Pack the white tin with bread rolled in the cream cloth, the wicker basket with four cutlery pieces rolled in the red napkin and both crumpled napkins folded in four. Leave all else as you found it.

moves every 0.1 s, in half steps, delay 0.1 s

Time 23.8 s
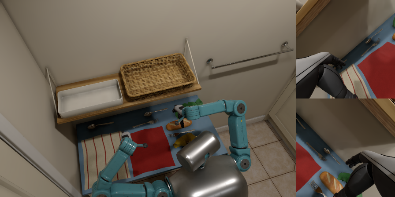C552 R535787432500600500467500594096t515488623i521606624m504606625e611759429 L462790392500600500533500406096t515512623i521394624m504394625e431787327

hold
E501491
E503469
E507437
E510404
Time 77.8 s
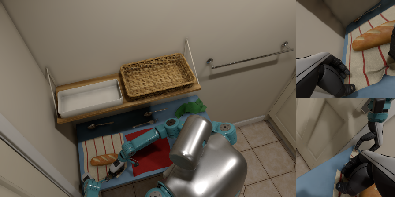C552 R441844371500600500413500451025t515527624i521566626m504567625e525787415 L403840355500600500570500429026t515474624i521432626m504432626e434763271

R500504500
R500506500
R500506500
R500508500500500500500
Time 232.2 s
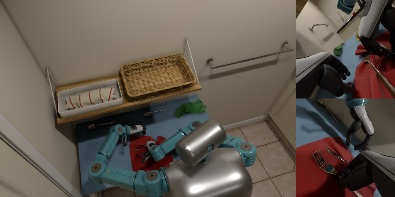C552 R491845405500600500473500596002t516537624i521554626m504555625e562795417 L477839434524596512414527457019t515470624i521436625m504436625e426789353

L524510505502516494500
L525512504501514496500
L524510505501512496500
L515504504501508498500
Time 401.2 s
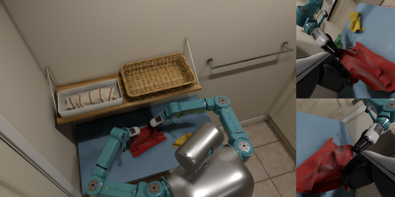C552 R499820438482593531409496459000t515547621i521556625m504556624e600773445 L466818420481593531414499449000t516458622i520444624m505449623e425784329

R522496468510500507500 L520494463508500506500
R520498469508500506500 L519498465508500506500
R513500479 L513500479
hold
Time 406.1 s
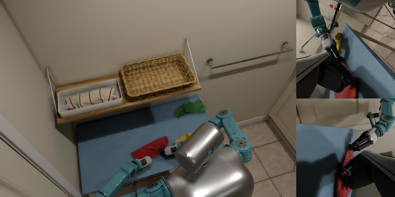C552 R516843409467576555410492457000t515548621i521557625m504556624e609801439 L484843388495589545410515460000t516458622i520444625m505449623e427784301

hold
hold
R501500499 L500500497
R503498494 L503500494501500499500
R503498492 L506500492
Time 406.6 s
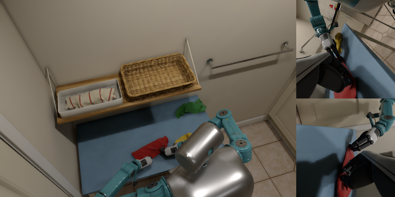C552 R516843409467576555410492457000t515548621i521557625m504556624e609801439 L484843388495589545410516460000t516458622i520444625m505449623e427783300

R504498490 L506498492501502499500
R504498490 L506498492500502497500
R506498489 L507498490500502497500
R504500490 L507500490
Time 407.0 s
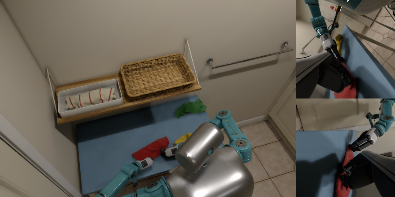C552 R517842407467576556410492457000t515548621i521557625m504556624e609802438 L486842386497589546409517461000t516458622i520444625m505449623e427782299

R503500492 L507500493501500499500
hold
hold
hold
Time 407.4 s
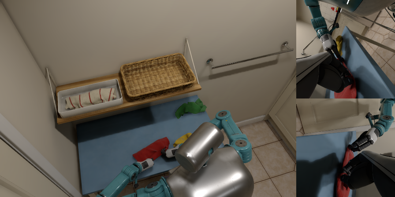C552 R517842406467576556410492457000t515548621i521557625m504556624e608802438 L487842385498589546410518461000t516458622i520444625m505449623e427782299

hold
hold
R500498500
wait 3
R503500500t504524487i498479490 L499500499t504471485i499522490
R506500500499500499500t502510495i499488495m500496498 L497500497t501485494i500512496m499501500
R506500500t500492502i499499499m500502501 L496500496500502500500t500502501i500500499m499494502
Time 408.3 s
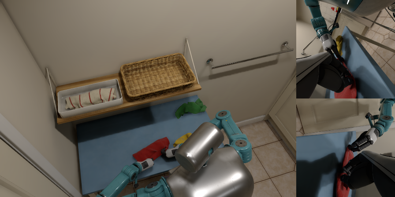C552 R517842406467577555410492457000t515548621i522557625m504556624e609802438 L487842385498589546410518461000t516458623i521444625m505449623e427782298

R506498500499500499500t500487503i499502500m500503501 L496500496t499507501i500497500m499493502
R507498501497500497500t500481504i499507501m500508502 L496498493501500499500t499513502i500491501m500487502
R507498501496500499500t500489502i500505501m500504501 L496498493500500497500t499508501i500495501m500495501
R507498501496500499500t500491500i500507500m500507500 L496496493500502497500t500508500i500494500m500493500
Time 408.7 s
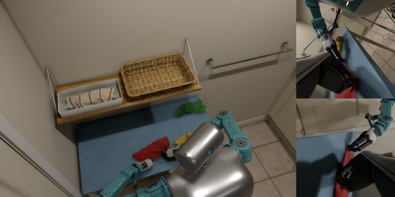C552 R519842406468578554410493458014t515533624i521561625m504561625e610801439 L486842384499588547409519462013t515467624i521439625m504438625e427780297

R508498500494500497500t500499500i500501500m500502500 L496496493t500502500i500499500m500499500
R510496499494500497500t500495500i500506500m500506500 L494496489501502499500t500506500i500494500m500494500
R513494499494500497500t500498500i500503500m500503500 L496496484503502497500t500503500i500497500m500498500
R513492499493500496500t500495500i500506500m500505500 L496492484503502494500t500506500i500494500m500494500
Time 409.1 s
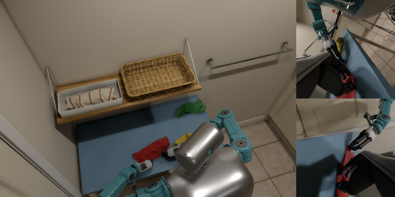C552 R521841405470581551410493458026t515527624i521567625m504567625e612799439 L485841381501588548409521464025t515473624i521433625m504433625e427777294

R513490499492500494500t500498500i500502500m500502500 L496490484501502496500t500502500i500498500m500498500
R511486500492500494500t500495500i500504500m500504500 L494490486501502496500t500505500i500495500m500495500
R510484502490500493500t500498500i500502500m500502500e504470510 L492488489501502496500t500502500i500498500m500498500
R507484504486500491500t500496500i500504500m500504500e503464511 L490486493499500496500t500504500i500496500m500496500
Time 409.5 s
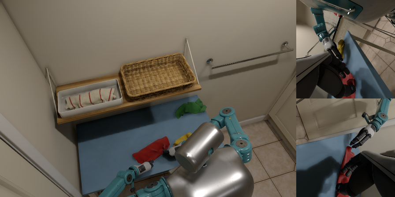C552 R524839405473584546409494458033t515523624i521571625m504571625e614795441 L484839378505587548409524465033t515477624i521429625m504429625e428773291

R504482507482500490500i500502500m500502500 L490484498493500496500i500498500m500498500
R501480510480500488500t500496500i500503500m500503500 L490482501489500494500t500503500i500497500m500497500
R498476513479500487500 L490480504486500494500t500503500
R497474514478502486500i500502500m500502500 L490478504482500493500i500498500m500498500
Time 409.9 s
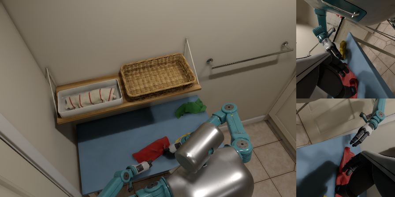C552 R525835406480592535409495459040t515520624i521574625m504574625e614787443 L482836378508590544410525464039t515480624i521426625m504426625e428771291

R497474514478502486500t501498500i500502500m500502500 L490478507482500493500t500502500i500498500m500498500
R497476514478500486500 L490480507482498493500
R497478514477500488500 L491482506483498494500
R497486508 L493488504489500497500
